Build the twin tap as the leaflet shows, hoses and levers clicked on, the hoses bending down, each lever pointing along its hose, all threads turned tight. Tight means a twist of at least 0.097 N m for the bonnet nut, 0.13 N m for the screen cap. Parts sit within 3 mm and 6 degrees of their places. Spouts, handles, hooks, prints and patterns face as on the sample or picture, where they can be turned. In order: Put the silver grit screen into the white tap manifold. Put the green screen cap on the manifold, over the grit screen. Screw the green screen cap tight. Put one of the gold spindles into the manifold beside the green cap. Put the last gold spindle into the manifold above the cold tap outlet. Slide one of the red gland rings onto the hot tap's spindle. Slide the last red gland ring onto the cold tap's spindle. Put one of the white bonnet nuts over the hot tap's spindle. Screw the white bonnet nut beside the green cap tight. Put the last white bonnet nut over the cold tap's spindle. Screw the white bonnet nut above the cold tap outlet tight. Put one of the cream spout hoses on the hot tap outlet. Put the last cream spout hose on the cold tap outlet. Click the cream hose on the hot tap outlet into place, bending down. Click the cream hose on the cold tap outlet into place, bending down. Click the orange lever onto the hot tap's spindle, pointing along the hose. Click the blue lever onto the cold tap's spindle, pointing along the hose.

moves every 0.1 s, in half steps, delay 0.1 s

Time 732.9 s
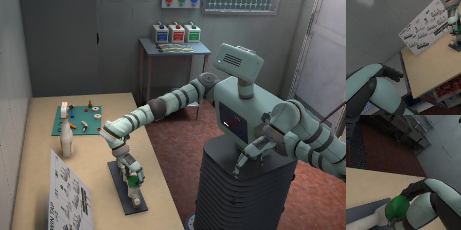C529 R480714498500600500581500441036t513515605i520564605m505564605e495677572 L569658456500600501585499552081t513510603i518411604m503410605e651652457

R501496506500560500500m500487496
R501496506500584500500t502524493i498486497m500486495
R501496506498596500500m500486496
R503496506498598500500t502523494
R502498504500598500500
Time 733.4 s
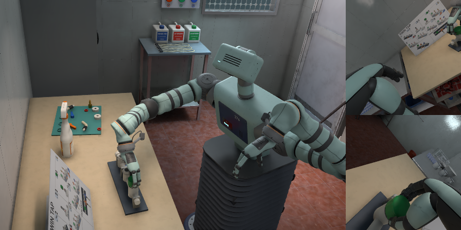C529 R479714498500600501532501405034t513516604i520564605m505563605e486685588 L569658456500600501585499552081t513510603i518411604m503410605e651652457

R502498504500600500500
R502496504498600500500
R500498504498600500500
R500498504500600500500
R500496502500600500500
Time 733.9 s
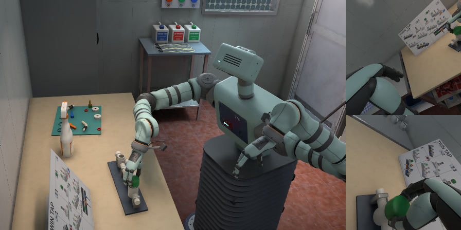C529 R480714498501600500442501418034t513516604i520563605m505562606e484681591 L569658456500600501585499552081t513510603i518411604m503410605e651652457

R500496502500600502500
R500498504500600502500
R502496504500590502500
R500496502500570502500
R500496502500546502500
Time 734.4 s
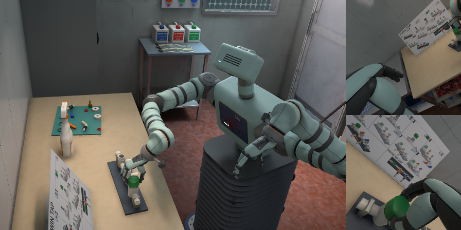C529 R480714499501600500400501496034t514515605i520563605m505561605e493674574 L569658456500600501585499552081t513510603i518411604m503410605e651652457

hold
R500496504500504500500
hold
hold
Rt501513498i500494499m500494498
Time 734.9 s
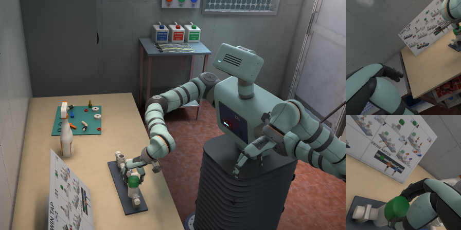C529 R480714498500600500401500517035t513514605i520562605m505561605e497672570 L569658456500600501585499552081t513510603i518411604m503410605e651652457

Rt499500500i500499500m500499500
Rt500499500i500501500m500501500
Rt500499500i499502500m500502500
Rt500499500i500503500m500502500
Rt500498500i500503500m500503500
Rt500494500i500507500m500508500
Rt500495500
Rt500498500i500504500
hold
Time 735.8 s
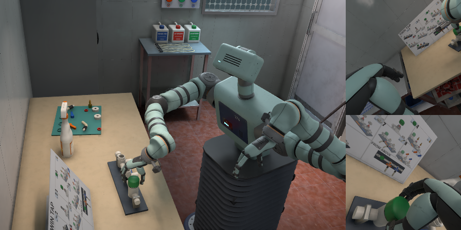C529 R479714498500600500401500517050t512507605i520570605m505570606e497672570 L569658456500600501585499552081t513510603i518411604m503410605e651652457

hold
hold
R502496504500488500500
R502496504500466500500
R500498504500442500500
R500498504498418498500
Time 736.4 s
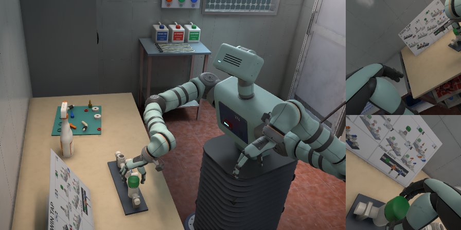C529 R480714498500600500400500499051t512507605i520571605m505571606e495673572 L569658456500600501585499552081t513510603i518411604m503410605e651652457

R500498504498406498500
R500496502500402500500
R502496502500400500500
R502496502500400498500
R500496502498402498500
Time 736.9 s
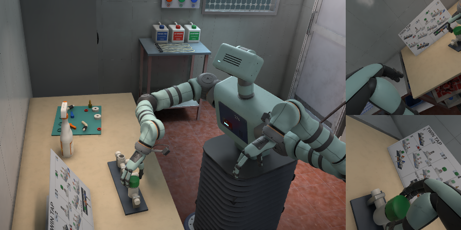C529 R480714499500600501439501421051t512507605i520571605m505571606e485681589 L569658456500600501585499552081t513510603i518411604m503410605e651652457

R500496502498402498500
R500498504500402498500
R500498502500400498500
R500498502498400498500
R500496502498400500500
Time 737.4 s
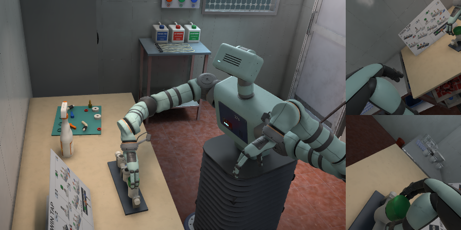C529 R479714499500600501528501404051t512507605i520571605m505571606e485685591 L569658456500600501585499552081t513510603i518411604m503410605e651653457

R502496502498412500500t500505500i500495500m500495500
R504496502500430500500
R502496504500454502500i500495500m500495500
R503496506500480502500t500504500i500495500m500494500
Rt500504500i500495500m500494500
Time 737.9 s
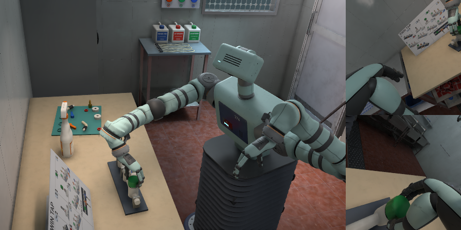C529 R480714498500600500580500441042t513512605i520566605m505566606e495677573 L569658456500600501585499552081t513510603i518411604m503410605e651652457

Rt500504500i501500500m500499500
R501498506t500500499i500499500m500498499
Rt501508498i499495499m500494498
Rt501517496i499489498m500489496
R501496506500512500500t502524494i499486497m500486495
R501496506500534500500m499487496
R501496506500560500500m499486496
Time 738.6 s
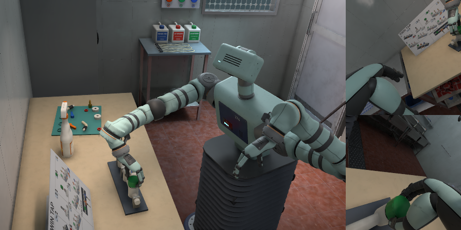C529 R480714498500600501578500438035t512516604i520564605m506563605e494678574 L569658456500600501585499552081t513510603i518411604m503410605e651652457

R501496506500582500500
R501496506500596500500
R501496506498600500500
R500496504498600500500
R502498504498598500500
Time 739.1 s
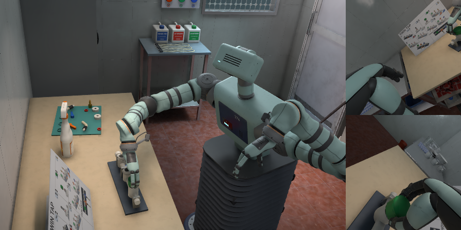C529 R480714498500600501514501401035t512516604i521564605m505563605e484684592 L569658456500600501585499552081t513510603i518411604m503410605e651652457

R502496504498598500500e499484492
R502496504500600500500
R500496504500600500500
R500496504500600502500
R502496504500600502500
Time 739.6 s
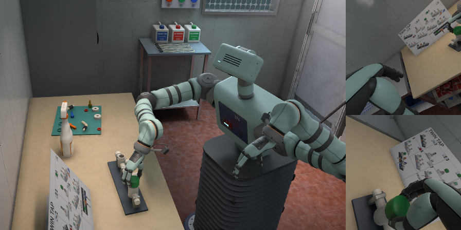C529 R480714498501600500428501430034t513516604i521564605m505562605e485679589 L569658456500600501585499552081t513510603i518411604m503410605e651653457

R502498502500600502500
R500496502500588502500
R500496504500570502500
R500496504500546502500t502524494i498488498m500488497
R500496504498520500500
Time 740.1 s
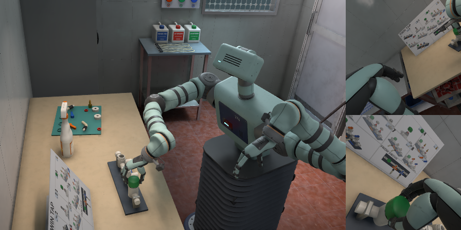C529 R480714498500600500400500508034t513515604i521563605m505562605e495672572 L569658456500600501585499552081t513510603i518411604m503410605e651652457

hold
R500496504500500500500
hold
hold
Rt501513498i499494499m500494498
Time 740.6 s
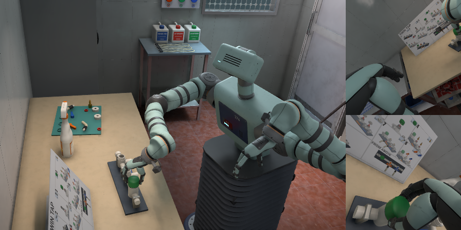C529 R480714498500600500401500517035t513515604i520562605m505562606e497671570 L569658456500600501585499552081t513510603i518411604m503410605e651652457

Rt500499500i500499500m500499500
Ri500501500m500501500
Rt500499500i500502500m500502500
Rt500499500i500502500m500502500
Rt500498500i500503500m500503500
Rt500494500i500507500m500508500
Rt500495500i500506500
Rt500497500
hold
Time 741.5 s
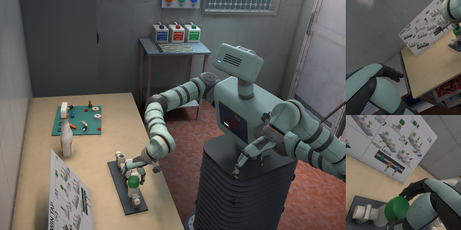C529 R480714498500600500401500516050t513507605i520570605m505570606e497671570 L569658456500600501585499552081t513510603i518411604m503410605e651652457

Rt500501500
hold
R502496504500488500500
R502496504500466500500
R500498504500440500500
R500498504500418500500
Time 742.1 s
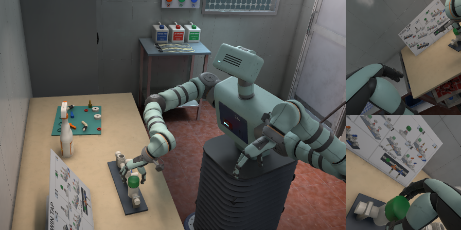C529 R480714498500600500400500498051t513508605i520571605m505572606e494672572 L569658456500600501585499552081t513510603i518411604m503410605e651652457

R500496502498406498500
R500496502498402498500
R500496504500402500500
R500496504500400500500
R500498502500402498500
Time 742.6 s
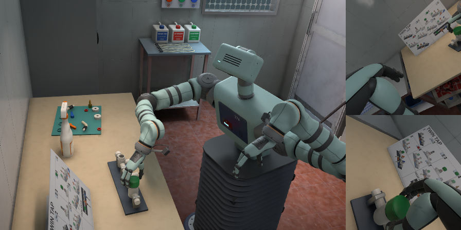C529 R480714499500600501439501421051t513508605i520571605m505572606e485680589 L569658456500600501585499552081t513510603i518411604m503410605e651653457

R500498502498402498500
R500496502498402498500
R500496502500400498500
R500498502500400500500
R500498502498400500500
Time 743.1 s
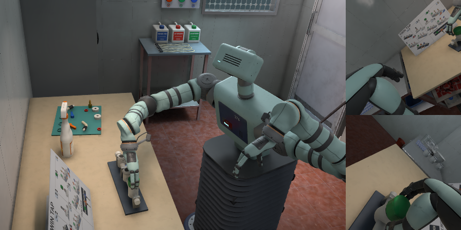C529 R479714499500600501529501404051t513508605i520571605m505572606e485684591 L569658456500600501585499552081t513510603i518411604m503410605e651653457

R502496502498412500500t500505500i500495500m500495500
R502496504500430500500
R502496504500454502500t500505500i500495500m500495500
R504496504500480502500t500504500i500495500m500494500
R503498506t500504500i500495500m500494500
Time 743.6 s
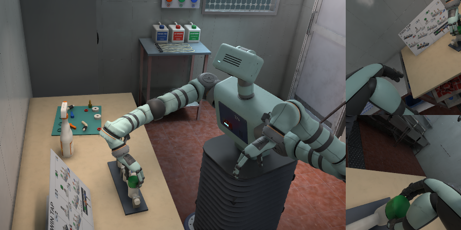C529 R480714498500600500581500441041t513513605i520566605m505566606e495677573 L569658456500600501585499552081t513510603i518411604m503410605e651653457

Rt500499500i500495500m500494500
Rt500504500i499497500m500497499
Rt501514497i499493498m500493497
Rt502524495i499489498m500489496
R501496506500512500500t502524494i499488498m500488496
R501496506500534500500t502524494i498486498m500486496
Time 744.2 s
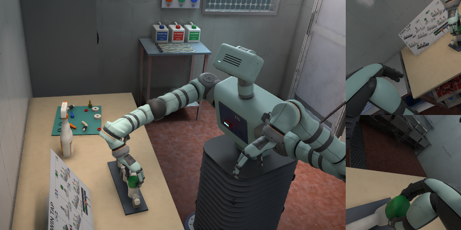C529 R480714498500600501580500440035t513516604i521564605m505563605e495677572 L569658456500600501585499552081t513510603i518411604m503410605e651652457

R501496506500560500500i498486497
R501496506500584500500
R500498504498596500500
R500496504498598500500
R500496504498600500500
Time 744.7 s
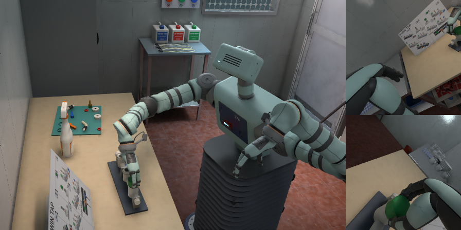C529 R480714498500600501524501403035t513516605i521563605m506563605e486684589 L569658456500600501585499552081t513510603i518411604m503410605e651652457

R500498504498600500500
R500496504498600500500
R500496504500598500500
R500498504500598500500
R500496504500600500500
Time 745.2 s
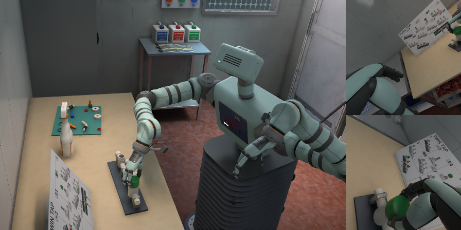C529 R480714498501600501435501424035t514515605i521563605m506563605e483679591 L569658456500600501585499552081t513510603i518411604m503410605e651652457

R500496504500600502500
R500498504500600502500
R498496504498588502500
R498496504500570502500
R498496504500546500500
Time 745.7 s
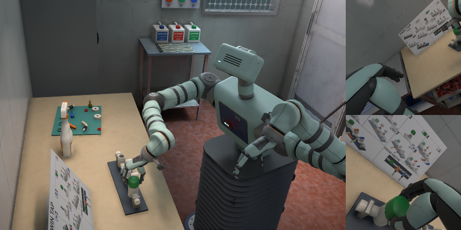C529 R480714498500600500400500502035t514514605i521562605m506562605e493672575 L569658456500600501585499552081t513510603i518411604m503410605e651652457

R500496504498520500500t501526493i498488497m499489496
hold
R498496504500500502500
hold
hold
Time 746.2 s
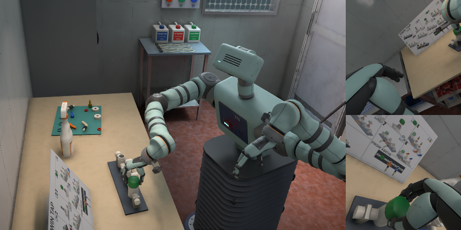C529 R479714498500600500401500517034t513514605i521562605m505561605e496670570 L569658456500600501585499552081t513510603i518411604m503410605e651652457

R500496504
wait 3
Rt500516497i499493499m500494498
Rt500503500i500499500m500499500
Rt500499500i500501500m500501500
Rt500499500i500501500m500501500
R500498504t500499500i500502500m500502500
Rt500499500i500503500m500503500
Rt500495500i500507500m500507500
Rt499494499i499507500m500507500
Rt499497500m501505500
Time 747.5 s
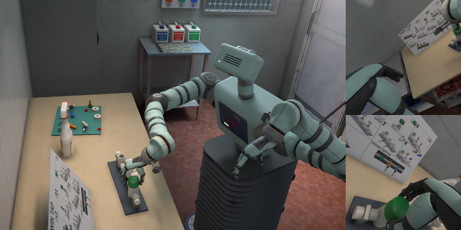C529 R479714499500600500401500517044t514509605i521566605m505566605e496670570 L569658456500600501585499552081t513510603i518411604m503410605e651652457

hold
Rt500501500
hold
R502494504500492498500t500501500
R502494504500470498500
R500498504500446500500
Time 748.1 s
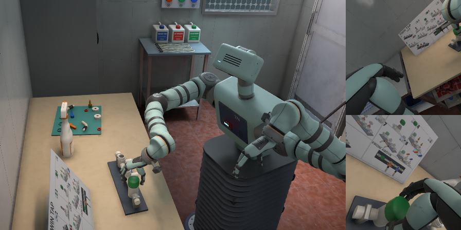C529 R479714499500600500401500514051t513507605i520571605m505571605e496670570 L569658456500600501585499552081t513510603i518411604m503410605e651652457

R500498504498422500500
R500496504498408500500
R500496504500402500500
R502498502500402498500
R500498502500402498500
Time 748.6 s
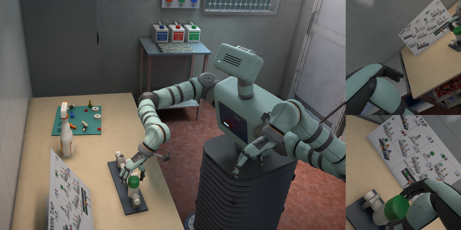C529 R479714499500600501417500444051t513507605i520571605m506571605e486677586 L569658456500600501585499552081t513510603i518411604m503410605e651652457

R500496502498400498500
R500496502498400498500
R500496502498402498500
R500498502500402498500
R500498502500402500500
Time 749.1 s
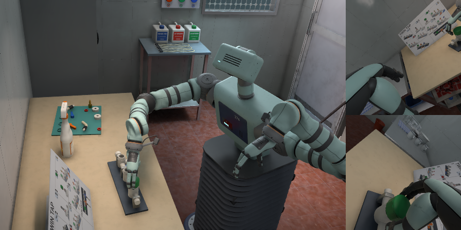C529 R479714499500600501497501400051t513507605i520571605m506571605e483683594 L569658456500600501585499552081t513510603i518411604m503410605e651653457

R502496502498400500500
R502496502498406500500t500504500i500496500m500495500
R502496502498426500500i500495500
R502496504500448502500t500504500i500495500m500495500
R503496506500474502500t500504500i500495500m500495500
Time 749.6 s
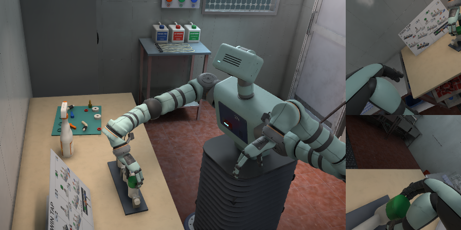C529 R479714498501600500574499432045t513510605i520568605m506567606e492679577 L569658456500600501585499552081t513510603i518411604m503410605e651653457

Rt500504500i500495500m500499500
Rt500504500i500498500
Rt500504500i500501500
Rt500505500
Rt500502499i500497499m500498499
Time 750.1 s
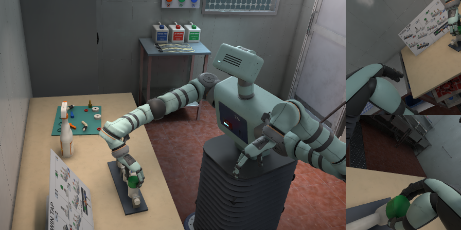C529 R479714498500600500581500441039t513515605i520566606m505566606e495676572 L569658456500600501585499552081t513510603i518411604m503410605e651652457

R502498504500510500500t500511498i499492499m500492498
R502498504500530500500t501519495i499487498m500488497
R503496506500554500500t502524494i498486498m500487497
R501496506500578500500
R503496506498582500500t502524493
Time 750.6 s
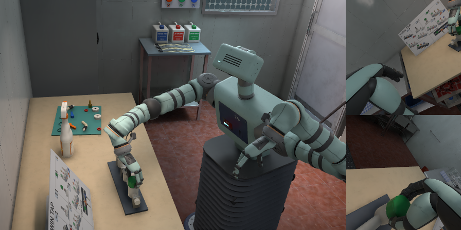C529 R479714498500600501560501420035t513517604i521564605m505564605e490681580 L569658456500600501585499552081t513510603i518411604m503410605e651652457

R503496506498562500500i498486497
R502498504498542498500m499487496
R502498502500534498500
R500496504500534500500t504518495i498489498m500489497
R500496504500534500500
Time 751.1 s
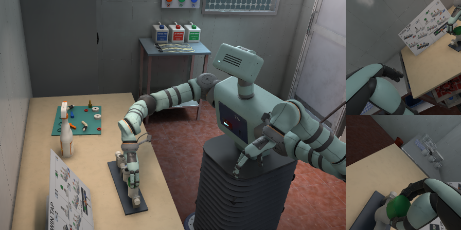C529 R480714499500600500514500401034t511517604i521564605m505564605e484684592 L569658456500600501585499552081t513510603i518411604m503410605e651653457

R500496504500544500500t505521495i498488498m500488497
R500498504500568500500t506524493i498487497m500487496
R500496504500486500500
Rt509524493
hold
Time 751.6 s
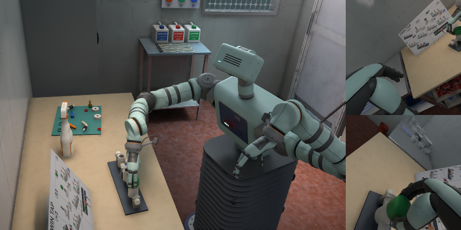C529 R480714499500600500499500400034t512517604i521564605m505564605e483682594 L569658456500600501585499552081t513510603i518411604m503410605e651652457

hold
hold
R504496504500508500500
R504496504500514500500
R502496504500510500500
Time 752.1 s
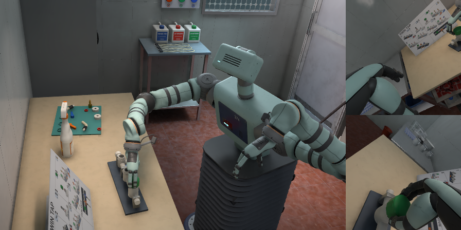C529 R480714499500600500497500400034t513517604i521565605m505564605e483682594 L569658456500600501585499552081t513510603i518411604m503410605e651653457

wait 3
Rt503512498i498493499m500494499
Rt499500500i500499500m500499500
Rt500499500i500501500m500501500
Rt501499500i500501500m500501500
Rt501499500i500502500m500502500
Rt501498500i500503500m500502500
Rt501490500i499508500m500508500
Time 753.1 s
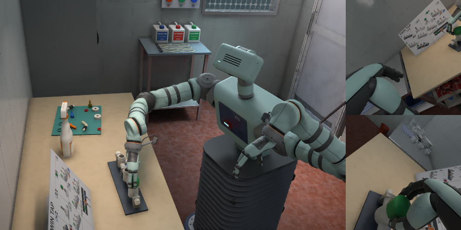C529 R480714499500600500494500400040t512515604i522567605m505567605e483682594 L569658456500600501585499552081t513510603i518411604m503410605e651653457

Rt501491500
Rt500494500i499503500m500504500
Rt500498500i499499500m500499500
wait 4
R500498500
hold
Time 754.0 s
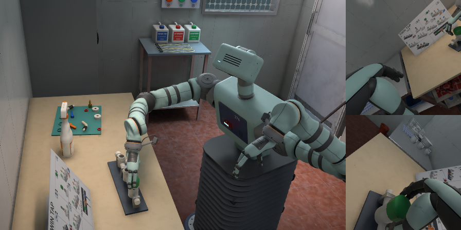C529 R480714499500600501494501400054t512506604i520572605m505572606e483682594 L569658456500600501585499552081t513510603i518411604m503410605e651653457

hold
hold
R500492502
R500486502
R502474504
R502460504
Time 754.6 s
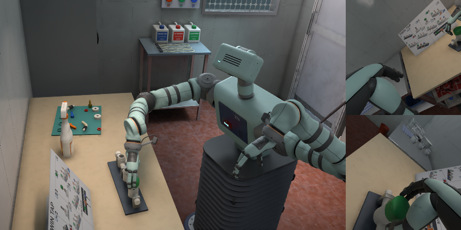C529 R480713498501600500494501400054t512506604i520572605m505572606e483681594 L569658456500600501585499552081t513510603i518411604m503410605e651653457

R502442504
R502430504
R504430506
R504438506
R504454504
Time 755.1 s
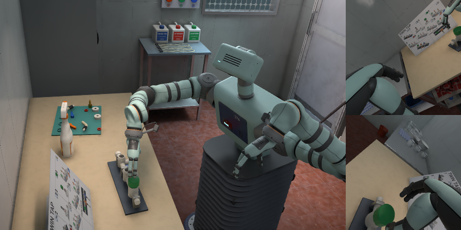C529 R480699499500600500494500400054t512506604i520572605m505572606e482673593 L569658456500600501585499552081t513510603i518411604m503410605e651653457

R502470504
R502484504
hold
R500496504
hold
B500500499
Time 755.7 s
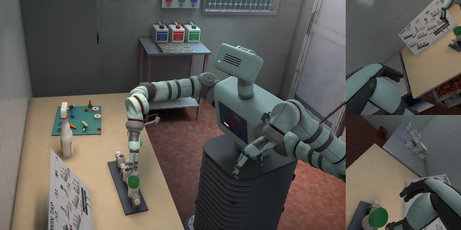C529 R481692499500600500494501400054t512506604i520572605m505572606e482669592 L569658456500600501585499552081t513510603i518411604m503410605e651653457

B503500493
B508500480
B514499465
B519499453
R496500502 B523498443
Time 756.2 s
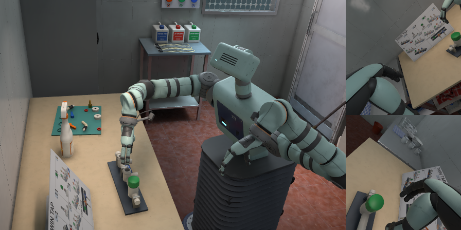C529 R471692507500600501486501401054t512506604i520572605m505572606e480669598 L556658457500600501589500546081t513510603i518411604m503410605e640652454

B525498435
B527498430
B528498429
B527497430
B525497434
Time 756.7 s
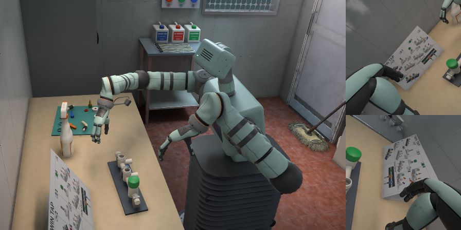C529 R441692539501600500462501408054t512506604i520572605m505572606e474669624 L511658469501600500598499521081t513510603i518411604m503410605e594652444

B523498443
B519499453
B513499465
B508500479
hold
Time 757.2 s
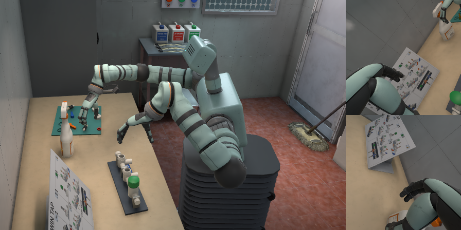C529 R426692566501600500445501416054t512506604i520572605m505572606e474669646 L481658485501600500600499503081t513510603i518411604m503410605e555653445

hold
hold
hold
hold
R497486506t500501500i500499500m500499500
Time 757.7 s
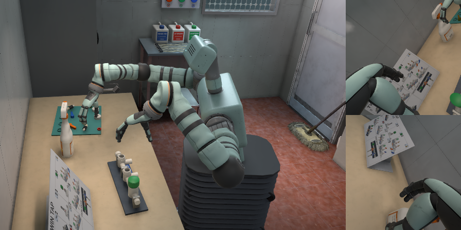C529 R426692567501600500445501417054t512506604i520572605m505572606e474669647 L481658485501600500600499503081t513510603i518411604m503410605e553653446

R495470510500502500500t500503500i500497500m500497500
R491450517500504500500t501505500i500498500m500498499
R484430523500504500500t501511500i500495500m500495499
R478412528500506500500t500504500m500496500
R475402532500508502500t500504500
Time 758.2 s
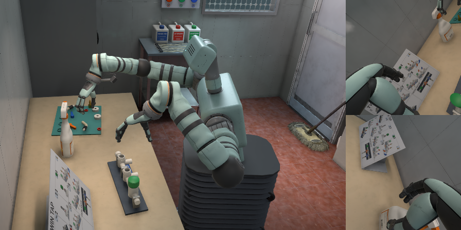C529 R422680571501600500443501418042t513513604i520568605m505568605e474663646 L481658485501600500600499503081t513510603i518411604m503410605e553653446

R473398534500506502500t500511498i499493499m500494499
R473400534500506500500t500503500i500495500m500496500
R473404534500508500500t500502500i500495500m500496500
R473414534500508502500t500501501i500496501m500496501
R475446534500508502500i500496500m500496500
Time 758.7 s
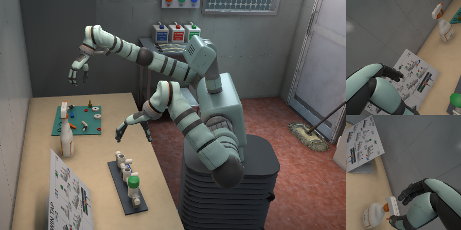C529 R414653580501600500437501422030t513519604i520561605m505562605e476646640 L481658485501600500600499503081t513510603i518411604m503410605e553653446

R473484536500508502500t500505499
R471530539500508502500t501513497i500494498m500494498
R471566539500508502500t500502500i500499500m500499500
R469584539500508502500t500505499i500497499m500497499
R471592539500508500500t499493501i500502501m500502501
